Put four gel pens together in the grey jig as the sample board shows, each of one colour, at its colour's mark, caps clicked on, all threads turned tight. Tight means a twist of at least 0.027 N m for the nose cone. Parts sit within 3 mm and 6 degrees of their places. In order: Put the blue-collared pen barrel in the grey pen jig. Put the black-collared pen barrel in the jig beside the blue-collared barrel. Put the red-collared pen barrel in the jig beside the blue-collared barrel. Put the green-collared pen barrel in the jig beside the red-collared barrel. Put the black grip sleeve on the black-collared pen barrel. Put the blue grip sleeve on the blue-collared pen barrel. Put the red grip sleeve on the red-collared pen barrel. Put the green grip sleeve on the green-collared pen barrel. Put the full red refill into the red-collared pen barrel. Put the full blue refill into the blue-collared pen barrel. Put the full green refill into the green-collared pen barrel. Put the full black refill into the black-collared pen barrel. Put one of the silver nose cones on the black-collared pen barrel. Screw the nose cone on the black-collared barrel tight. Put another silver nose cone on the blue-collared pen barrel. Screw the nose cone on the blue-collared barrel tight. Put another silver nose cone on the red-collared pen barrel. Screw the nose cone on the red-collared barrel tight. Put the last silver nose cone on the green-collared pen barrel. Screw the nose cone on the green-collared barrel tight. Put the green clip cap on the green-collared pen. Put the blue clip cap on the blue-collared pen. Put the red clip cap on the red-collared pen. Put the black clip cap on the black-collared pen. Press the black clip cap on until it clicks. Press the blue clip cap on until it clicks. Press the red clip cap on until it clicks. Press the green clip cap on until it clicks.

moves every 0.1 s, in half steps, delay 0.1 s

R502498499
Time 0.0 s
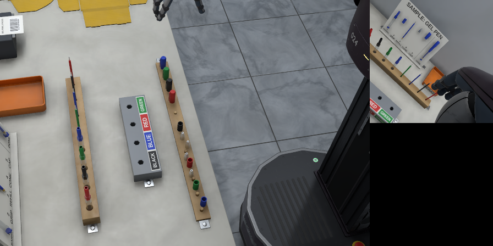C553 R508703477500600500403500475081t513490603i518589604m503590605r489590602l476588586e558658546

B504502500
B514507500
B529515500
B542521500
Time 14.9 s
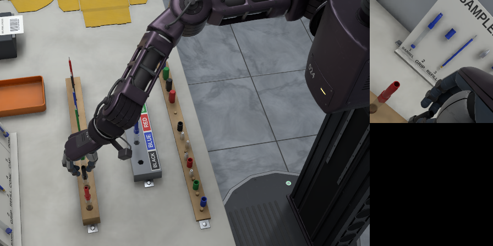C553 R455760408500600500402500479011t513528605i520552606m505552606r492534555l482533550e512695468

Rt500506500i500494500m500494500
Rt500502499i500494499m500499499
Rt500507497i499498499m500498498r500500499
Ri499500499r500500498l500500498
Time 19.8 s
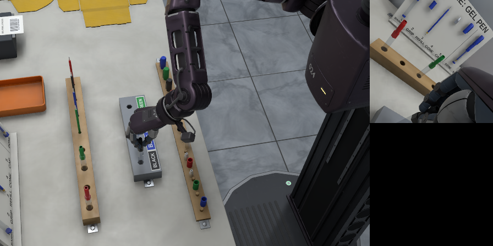C553 R488760426493600506400493497001t513533605i520546605m506549606r492534552l482534547e512679481

hold
hold
Rt501503499i500499500m500497498
Rt500501500m500499500
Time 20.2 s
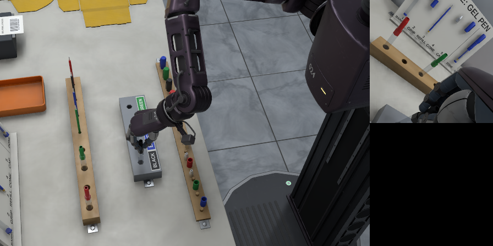C553 R488761426493600506400493496001t513533605i520546605m506549606r492534552l482534547e511680480

Rt500499500i500501500m500501500
Rt500497500i500503500m500503500
Rt500495500i500506500m500505500
Rt500488499i501513499m500512499r500500502l500500501
Rt500490499i500510499m500508499
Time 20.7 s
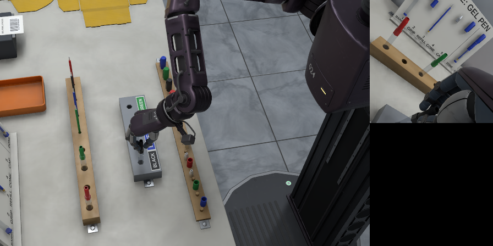C553 R488761426493600506400493496008t513530605i520549605m506552606r492534552l482534547e511680480

Ri499506500m500503499l500500501
Rt500498500i499501501r500500502l500500501
hold
hold
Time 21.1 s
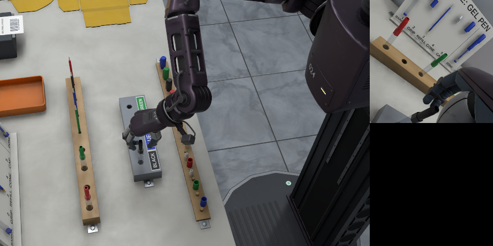C553 R488761426493600506400493496026t513520604i520559605m506559605r492534555l482534549e511680480

R502498499
R502496499l500499501
R502484499
R501472497
R493454490500498500500e507466503
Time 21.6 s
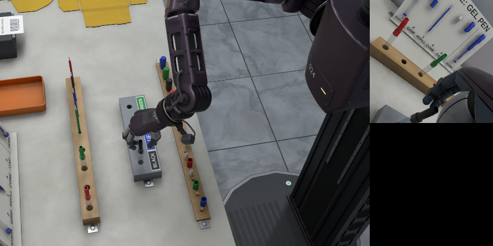C553 R488760426493600506400493497025t513520604i520558606m506558605r492534555l482533550e512680481

R485446479499496498500e509462499
R462450455498494497500e508474483
R442464433497490495500e504498466
R428480419497488495500e496532459
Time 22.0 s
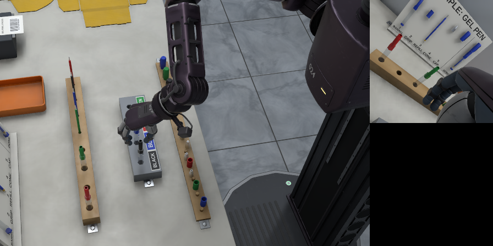C553 R484751423494600505400494494025t513520604i520558606m506558605r492534555l482533550e513674480

R424490414497486495500e497546449
R425502415497488495500
R429508420495488496500
R440514430496490498500
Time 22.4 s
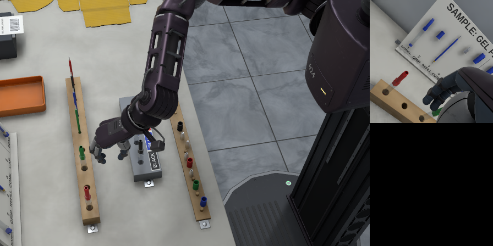C553 R470749407498600503401498487025t513520604i520558606m506558605r492534555l482533550e513681470

R452516443496490498500
R467518459
R479518476498496501500
R492512488
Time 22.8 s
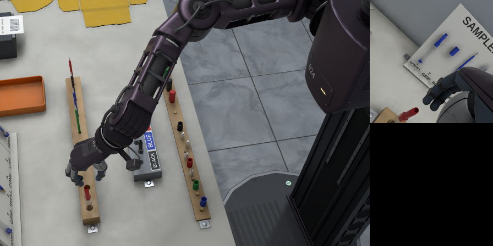C553 R460752396501600501402501481025t513520604i520558606m506558605r492534555l482533550e515690458

hold
hold
hold
R500518500t500505500i500494500m500495500
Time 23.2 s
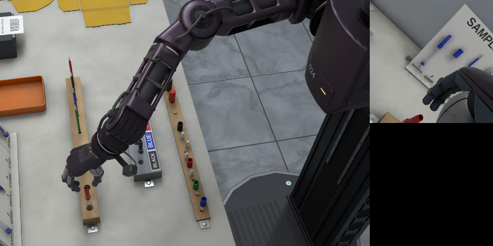C553 R458753394500600500402500480025t513520604i520558606m506558605r492534555l482533550e516693456

R500536500e502540499
R502542499t500505500i500493499m500495500e503548501
R502534499t500504500i500493499m500495500
R502520499t500504500m500495500
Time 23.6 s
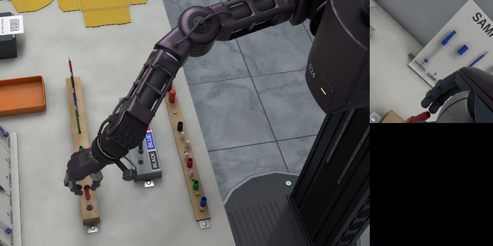C553 R458759394500600500402500480015t513525604i520552605m506554605r492534555l482533550e516698455

Rt500504500i500496500m500495500
R503500501t500504500i500496500m500495500
Rt500504500i500496500m500495500
Rt499500500i500495500m500499500
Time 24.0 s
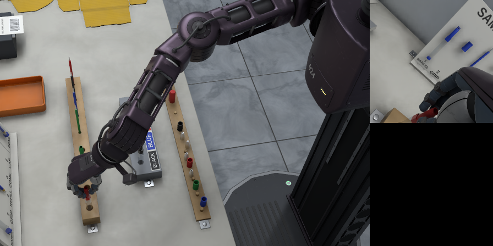C553 R458761394500600500402500480005t513529605i520546605m506548605r492534555l482533550e517700455

Rt500505499i499500500m499498499r500500499
Rt500505498r500500498l501500498
Rt501507498i500500499m500496498
Ri500498499r500500498
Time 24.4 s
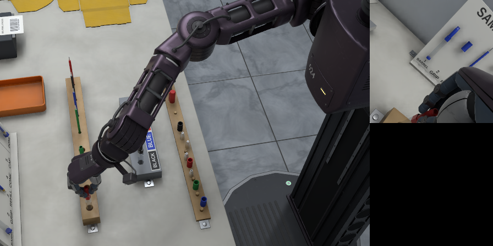C553 R458761394500600500402500480003t513530605i520545606m505547606r492534554l482533549e516700455

R502492499t500504499i500497499m500497499r500500498l500501499
R502478499t499504499e498500508
R504458499
R509440503t499504499i499499500
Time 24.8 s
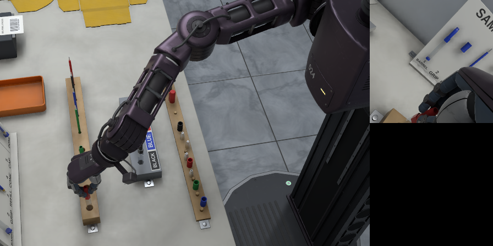C553 R458760394500600500402500480002t514530605i520545605m505546606r492534552l482534547e516700456

R522436521r500500501
R544446554t499503499
R555466588i500498499
R548480610e481464632
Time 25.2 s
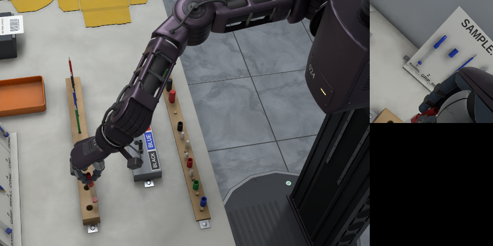C553 R462749398499600500402499480003t513530605i520545606m505546606r492534553l482534547e513693465

R532492618e492472627
R523498622
R519502623i500499500
R517506624
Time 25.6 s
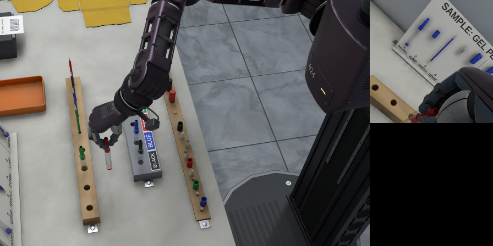C553 R469746420499600500402499480003t513530605i520544605m505546606r492534553l482534547e511688489

R520510622l500499501e528496619
R528512616
R538514598
R543518577
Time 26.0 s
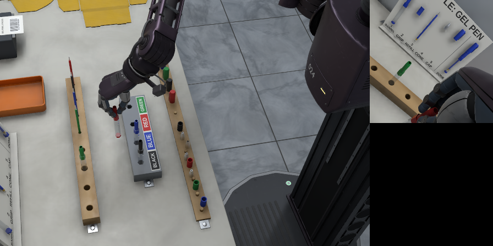C553 R472748444499600500402499480003t513530605i520545605m505546606r492534553l482533548e515687512

R542520551
R534520528
R522516511
hold
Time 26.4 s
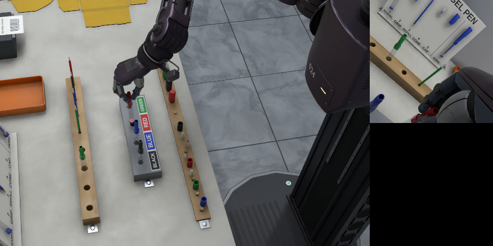C553 R480752455499600500402499480003t513530605i520545605m505546606r492534553l482533548e521690523

hold
hold
R503500498498488501500
R503502498498474504500
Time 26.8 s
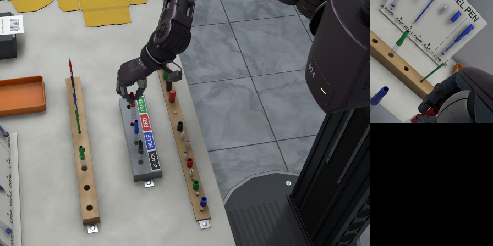C553 R481753456500600500402500480003t513530605i520545605m505546606r492534553l482533548e521691524

R506504498499466506500
R506504498500468507500e511500517
R505500497501480504500
hold
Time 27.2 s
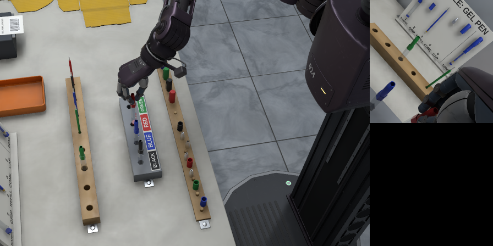C553 R481754456497600499407497462003t513530605i520545605m505546606r492534553l482533548e523691527

hold
hold
R500500500
hold
R499506498
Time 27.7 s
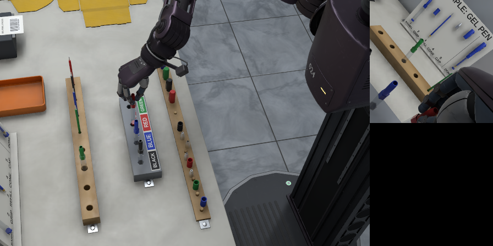C553 R481754456496600499409496459003t513530605i520545605m505546606r492534553l482533548e523691528

R497510499
R499512498
R502510499
hold
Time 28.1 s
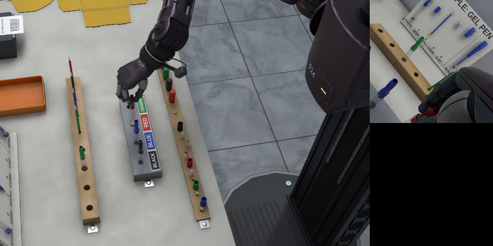C553 R481755456496600499409496459003t513530605i520545605m505546606r492534553l482533548e523692528

hold
hold
R502512499
R502524499
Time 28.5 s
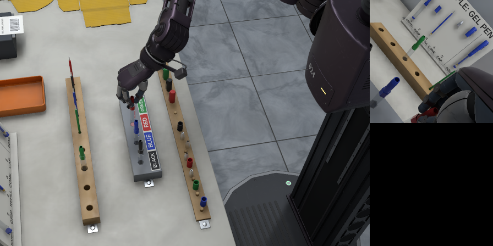C553 R481756456496600499409496459003t513530605i520545605m505546606r492534553l482533548e523692528

R503526498
R503518498498498501500
R503510498
hold
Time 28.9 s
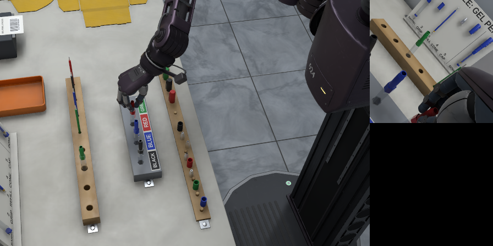C553 R481761456496600499409496458003t513530605i520545605m505546606r492534553l482533548e523695527

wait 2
Rt500502500m500499500
Rt500501500i500499500m500499500
Rt500498500i500502500m500502500
Rt500496500i500505500m500504500
Rt500489500i500513500m500512500r500500501
Rt500491500i500512500l500500501
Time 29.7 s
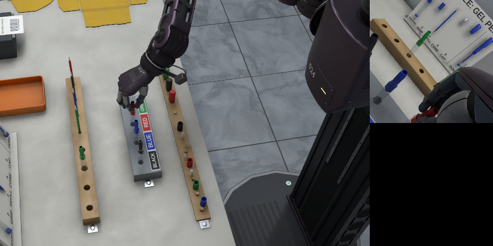C553 R481761456496600498409496458007t513528605i520546605m505548606r492534553l482533548e523695527

Rt500495500r500500502
Rl500500501
Rm500500499
hold
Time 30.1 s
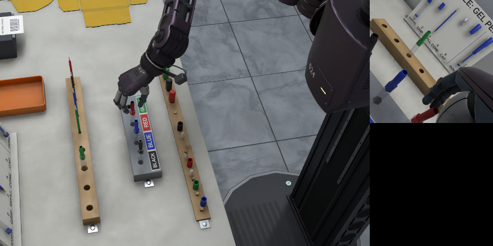C553 R481761456496600498409496458026t513520605i520558605m505559606r492534555l482533549e523695527

hold
R502498499
R502490499
R502478499
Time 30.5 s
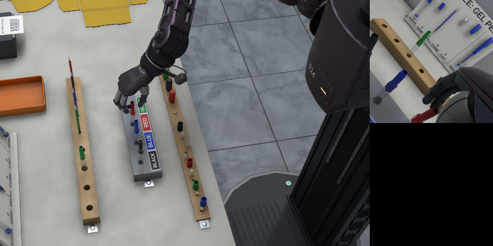C553 R481761456496600498409496458026t513520605i520558605m505558605r492534555l482533550e523695527

R497462492501502502500
R492448484502504499500
R474448465502506499500e480464467
R453458438501510497500e464470433
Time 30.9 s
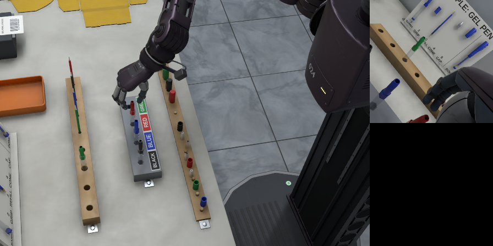C553 R480755455496600499409496459026t513520605i520558605m505558605r492534555l482533550e523692527

R434474417501514497500e453482403
R427486407501518497500e457492394
R427492407501518497500
R430502412501518497500
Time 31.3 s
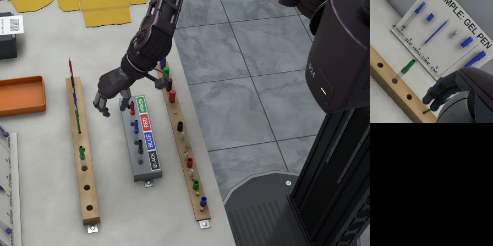C553 R469749441498600499406498467026t513520605i520558605m505558605r492534555l482533550e515688511

R438510419500514500500
R447516432500512500500
R462518451500510500500
R475518466
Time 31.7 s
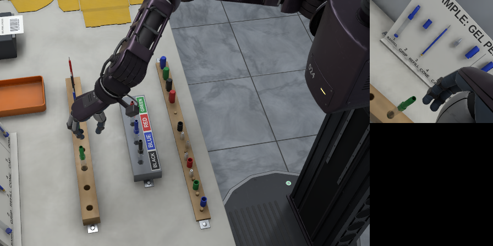C553 R456750426500600500403500476026t513520605i520558605m505558605r492534555l482533550e510691490

R488514482501504502500
hold
hold
hold
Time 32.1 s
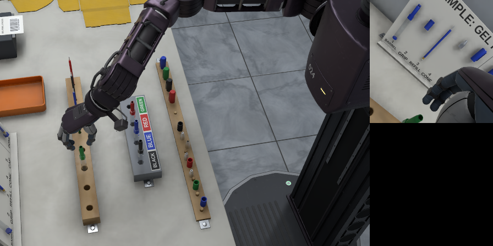C553 R453753421500600500402500480026t513520605i520558605m505558605r492534555l482533550e510694483

R502518499t499507499i500495500m500496500
R501536497
R501544497t500506500i500494500m500495500
R502534499t500504500i500494500m500495500e502516496
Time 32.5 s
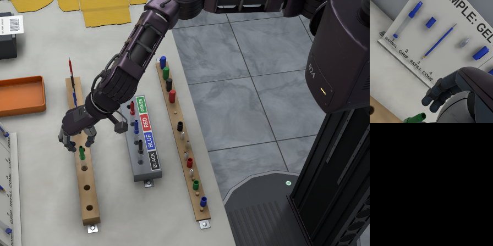C553 R453756421500600500402500480018t512525604i520555605m505555605r492534555l482533550e510696482

R503518501t500503500i500494500m500495500e502504499
Rt500504500i499494500m500495500
Rt500504500i499494500m500495500
Rt500504500i500494500m500495500
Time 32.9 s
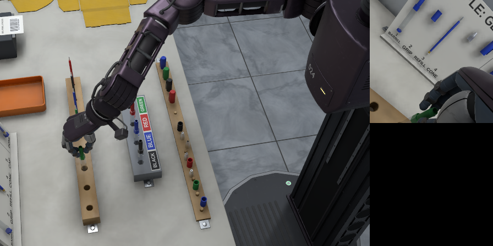C553 R453761421500600500402500480007t513529604i520548606m505549605r492534555l482533550e510697481

Rt500501500i500497500m500499500
Rt500505499i499498499m500499499r500500499
Rt501505498i499499499r500500498l501500498
Rt501508498i500497499m500496499
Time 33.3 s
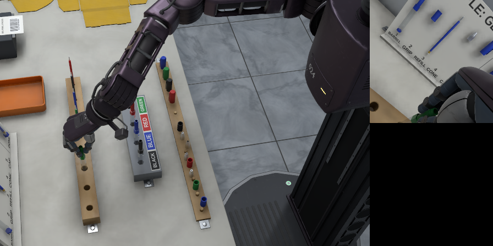C553 R453761421500600500402500480003t512530605i520544606m505547605r492534555l482533550e510698481

Rt501507498i500499499r500500498
R502492499
R502480499t501506499l500501499
R503460501i500501500
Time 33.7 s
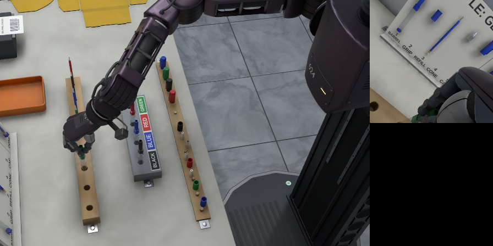C553 R453761421500600500402500480001t513530605i520541605m506547606r492534553l482533548e510697482

R505440504
R516434523
R533446560
R548464591e512462610
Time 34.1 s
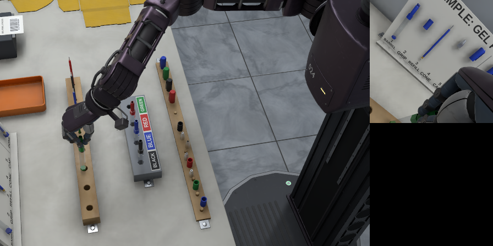C553 R453751423500600500402500480001t513530605i519541605m506547606r492534552l482534547e510692485

R555480605e521472619
R559492608e530480618
R559500608
R558508606
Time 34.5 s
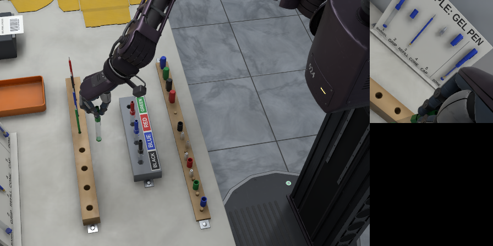C553 R463747441499600500402499480001t513530605i519541605m506547606r492534552l482534547e514687507

R555512605
R551518596
R544520579
R534522557
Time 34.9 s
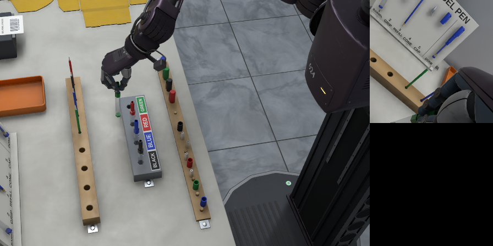C553 R473749462499600500402499480001t513530605i519541605m506547606r492534552l482534547e523688527

R522522536
R512516518
R505510507
R503502501
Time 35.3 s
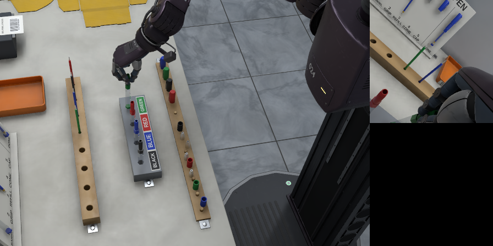C553 R478753470500600500402500480001t513530605i519541605m506547606r492534552l482534547e528690535

hold
hold
R502500496504506499500
R501502494509512499500
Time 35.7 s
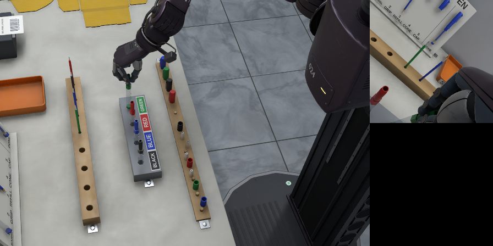C553 R478753471500600500402500480001t513530605i519542605m506547606r492534552l482534547e528691535

R502502492512516497500e479488473
R502502492512516497500
R503500493509510499500
hold
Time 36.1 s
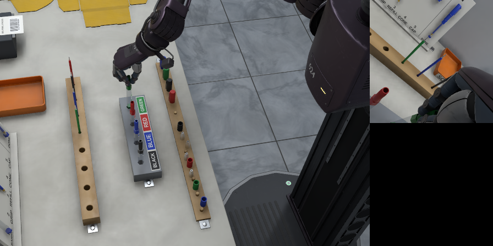C553 R478754470502600507401503489001t513530605i519542605m506547606r492534552l482534547e525689530

hold
R501498502
R501500502
R499504503
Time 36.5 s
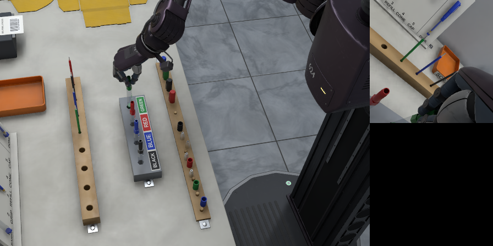C553 R478754470502600508401503490001t513530605i519542605m506547606r492534552l482534547e524689529

R498510501
R500512500
R502510499
R503506498
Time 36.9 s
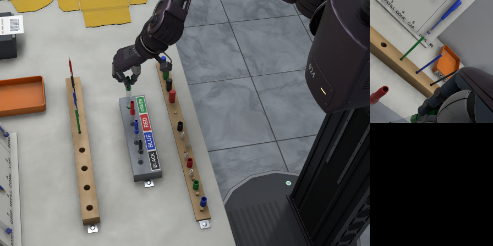C553 R477755470502600508401503490001t513530605i520542605m506547606r492534552l482534547e524690529

hold
hold
hold
R501510497
R501522497
